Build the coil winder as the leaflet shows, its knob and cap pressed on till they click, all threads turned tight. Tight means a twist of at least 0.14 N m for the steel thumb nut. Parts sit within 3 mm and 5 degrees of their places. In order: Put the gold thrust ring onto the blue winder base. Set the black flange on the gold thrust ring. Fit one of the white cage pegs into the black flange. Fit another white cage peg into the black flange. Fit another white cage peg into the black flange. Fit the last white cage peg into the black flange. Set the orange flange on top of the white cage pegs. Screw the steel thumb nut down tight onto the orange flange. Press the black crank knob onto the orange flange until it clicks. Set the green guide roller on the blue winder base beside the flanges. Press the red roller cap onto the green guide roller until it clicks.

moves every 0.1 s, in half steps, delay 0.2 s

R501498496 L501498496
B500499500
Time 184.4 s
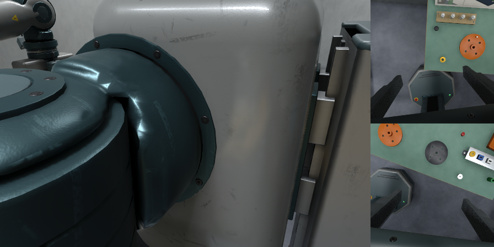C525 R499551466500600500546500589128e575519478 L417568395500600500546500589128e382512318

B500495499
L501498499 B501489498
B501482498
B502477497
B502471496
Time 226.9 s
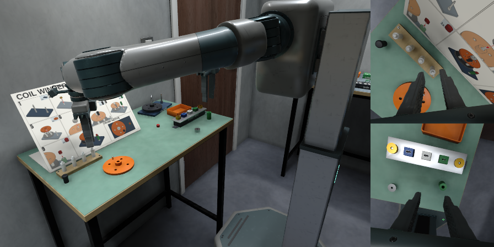C525 R523601527500600500559500581048e555543605 L408612448500600500474500597032e456530379

hold
hold
hold
L504496504
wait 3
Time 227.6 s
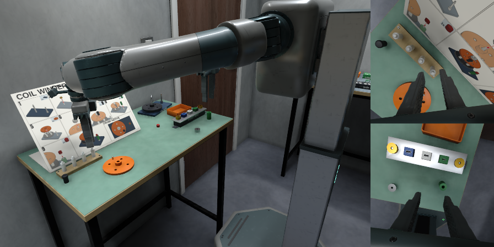C525 R523601527500600500559500581048e555543605 L408612448500600500474500597032e456530379

hold
L504518498
L504540498
L504556498
L503552500
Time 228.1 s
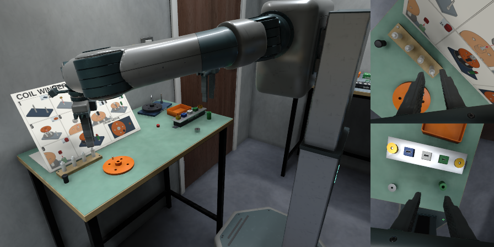C525 R523601527500600500559500581048e555543605 L408613449500600500474500597032e456530379

L503534500
L503516500
hold
hold
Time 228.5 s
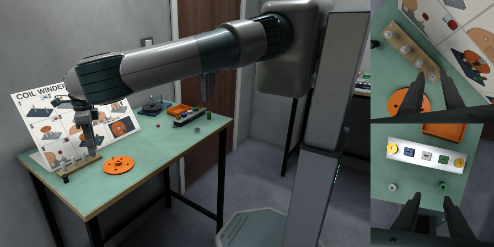C525 R523601527500600500559500581048e555543605 L408622448500600500474500597032e456534380

L503496500500500500468
hold
hold
hold
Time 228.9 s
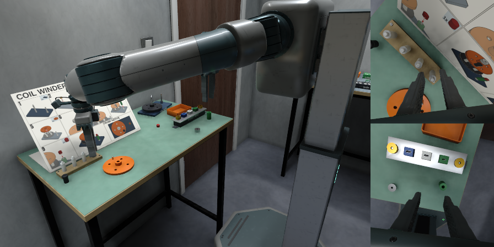C525 R523601527500600500559500581048e555543605 L409622448500600500474500597013e456534380

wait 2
L503468500
L506440505e497476500
L518420531
L536426564500498500500
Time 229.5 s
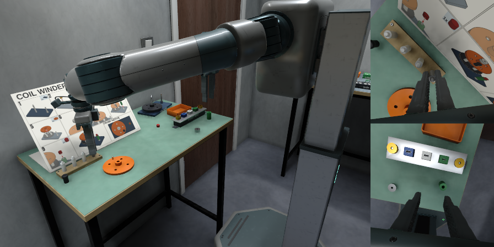C525 R523601527500600500559500581048e555543605 L408619448500600500474500597012e456532380

L554448597500496500500
L561468616500494500500
L567482624500494500500
L569486625500494500500
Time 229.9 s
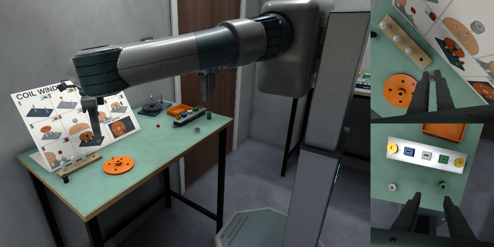C525 R523601527500600500559500581048e555543605 L415609462500600500473500596012e453530386

L569488625500494500500e469506594
L569488625500494500500e469502606
L569488625
L570488627501494499500
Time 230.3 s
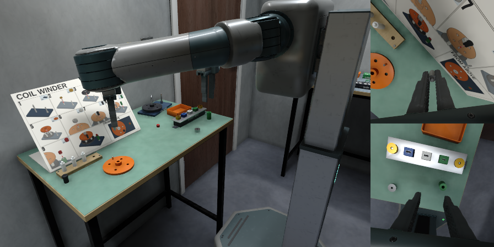C525 R523601527500600500559500581048e555543605 L425607480500600500470500595012e449531396

L569486628
L569486628501494499500
L569488625500494500500
L569488625501494501500
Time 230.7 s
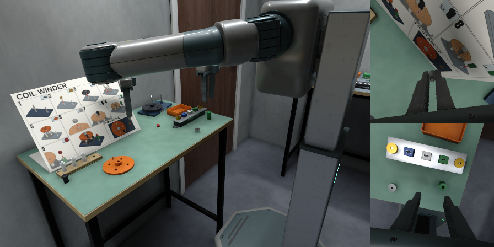C525 R523601527500600500559500581048e555543605 L436606501500600500467500594012e445531414

L569488625501494501500
L567488627e510496630
L562488630500494500500
L553488633500494500500
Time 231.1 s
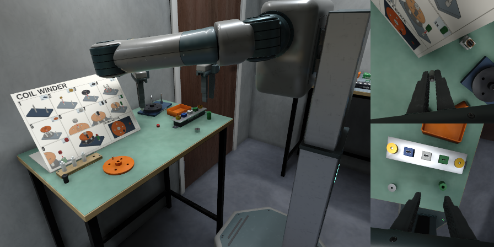C525 R523601527500600500559500581048e554543605 L447604522500600500463500593012e444532434

L539486636501494501500
L527486638501494501500
L510486638501494501500
L500492637503494500500
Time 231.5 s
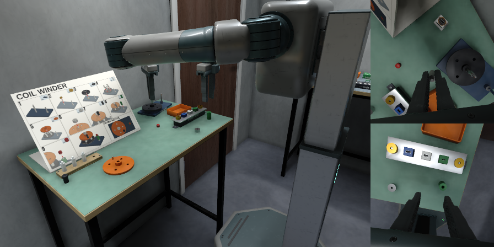C525 R523601528500600500559500581048e554543605 L455602545500600499460501592012e448531457

L491514623
L489542602503496503500
L492562564
L497566530
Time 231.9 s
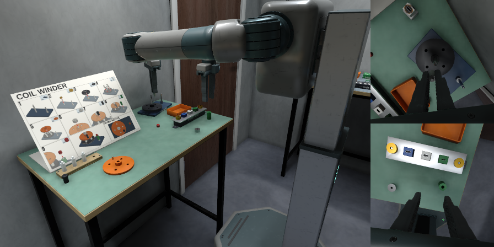C525 R523601528500600500559500581048e554543605 L454603569501600500457501590012e459532484

L497548506
hold
L498506496500500500500
hold
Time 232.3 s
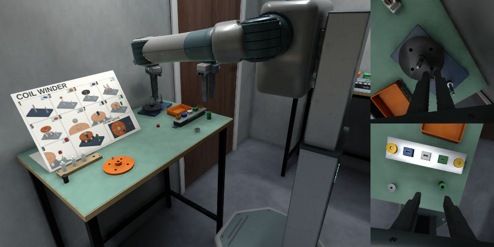C525 R523601528500600500559500581048e554543605 L454613573500600500457500590012e462536488

hold
hold
L501502499
L501506499
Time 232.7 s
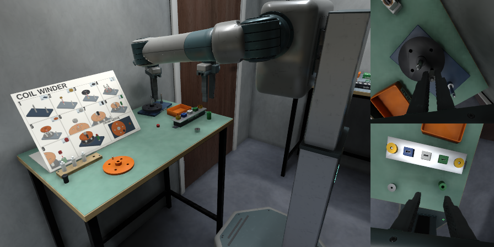C525 R524601528500600500559500581048e554543605 L454613573500600500457500590012e462536488

L503512497
L503514497
L503514497
L501512499
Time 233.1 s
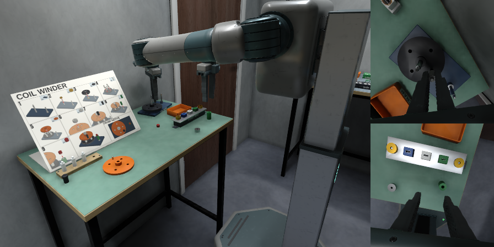C525 R523601528500600500559500581048e554543605 L454614573500600500457500590012e463537489

L501512499
L501510499
hold
hold
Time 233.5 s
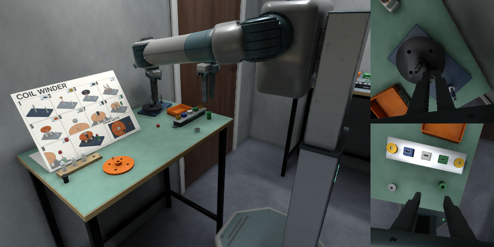C525 R523601528500600500559500581048e554543605 L454617573500600500457500590012e463539489

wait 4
L501498496
L500498494
hold
hold
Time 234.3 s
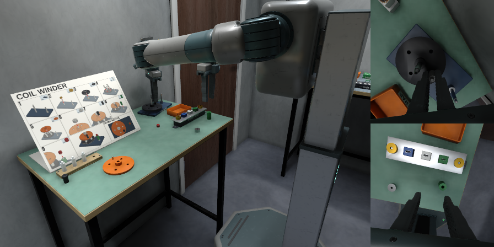C525 R523601528500600500559500581048e554543605 L454617573500600500457500590012e463539489

hold
L503498497500500500513
hold
hold
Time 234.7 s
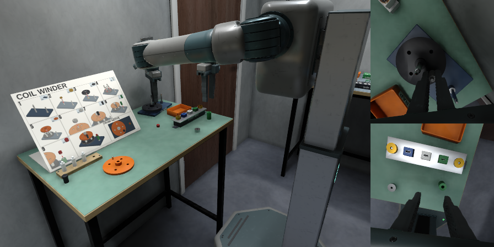C525 R523601528500600500559500581048e554543605 L453617573500600500457500590018e463539488

hold
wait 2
L501466499
L501434496
L498400479
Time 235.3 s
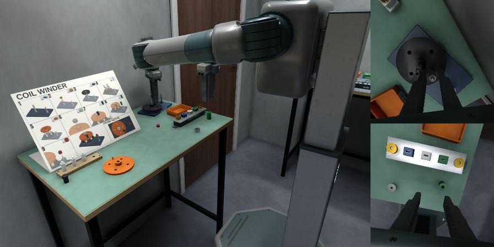C525 R523601528500600500559500581048e554543605 L453617573500600500457500590025e463539488

L497394453500502500500
L490418417500504500500
L487454386500508500500
L483490360499508499500
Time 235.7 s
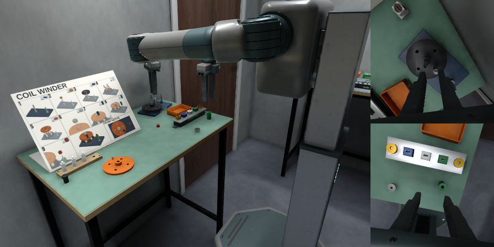C525 R524601528500600500559500581048e554543605 L453601567500600500458499591025e457530481

L481506353499508499500
L483512352499508499500
L483514355499508499507
L480514355499508499500
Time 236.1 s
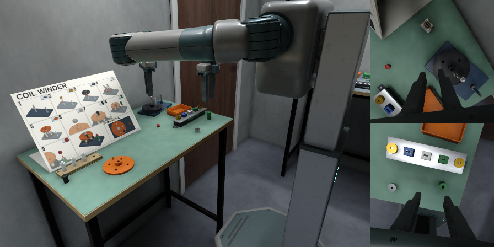C525 R523601527500600500559500581048e554543605 L450600544499600501462499592025e448530458

L477516355499508499500
L470516357499508499500
L466516358499510499500
L458514361499510499500
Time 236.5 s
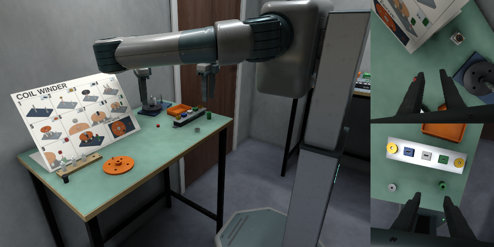C525 R523601527500600500559500581048e554543605 L446603520500600501466499594032e444531434

L453514363499510499500
L448512366497508500500
L445512369499508501500e521492385
L437512372499508501500
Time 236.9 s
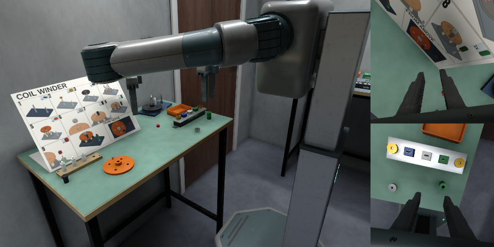C525 R523601527500600500559500581048e554543605 L438605497500600501472499596032e445532412

L434514375500508500500
L427514379500508500500
L423512381500508500500
L420510381499508501500
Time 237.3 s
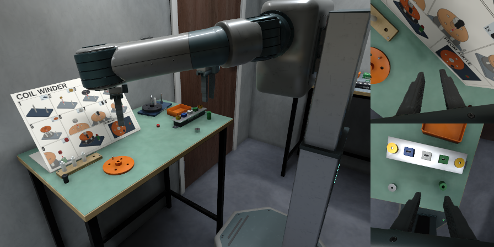C525 R523601527500600500559500581048e555543605 L428608478500600501476499597032e449531398

L419510382499508501500
L421512382499508501500
L423512386499508501500
L433510402499508501500e515492470
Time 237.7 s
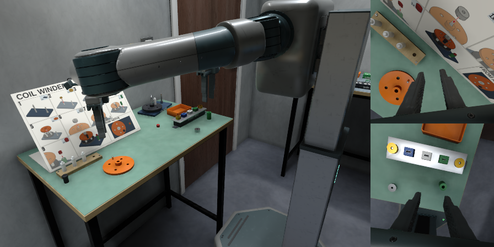C525 R523601527500600500559500581048e555543605 L414610458500600501480499598032e454530385

L448506424
L469502454
hold
hold
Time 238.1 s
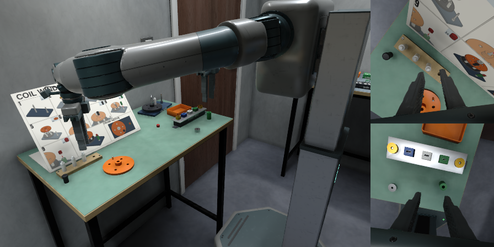C525 R523601527500600500559500581048e555543605 L403612442500600500484500599032e457529378

hold
hold
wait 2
L504498504
hold
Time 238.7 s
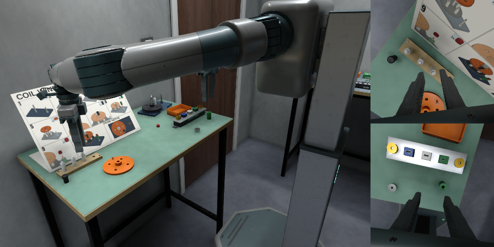C525 R523601527500600500559500581048e555543605 L402612441500600500484500599032e457529377

hold
hold
L503496500
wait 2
L503518500
L504538498
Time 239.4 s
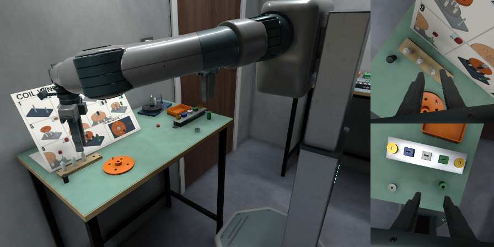C525 R523601527500600500559500581048e555543605 L402612441500600500484500599032e457529377

L504554498
L504552498
L503536500
hold
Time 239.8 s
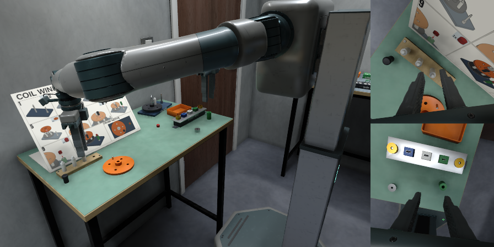C525 R523601527500600500559500581048e555543605 L402620441500600500484500599032e457532378

hold
hold
L503496500500500500468
hold
